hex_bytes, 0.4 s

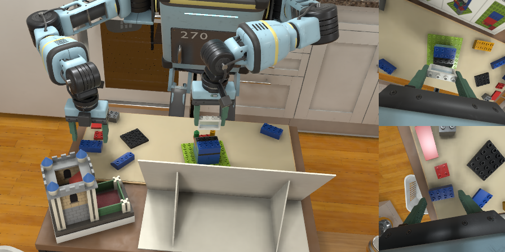R -241 900 976, 0 100 0, 100 0 -3, 77. L 98 817 972, -1 100 1, -100 -1 -6, 63. Base. Camera 956, 3 65 76, 100 -5 0

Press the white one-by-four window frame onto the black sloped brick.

8008008008008008004BD8558178CB7FB7EE6CA846800800800
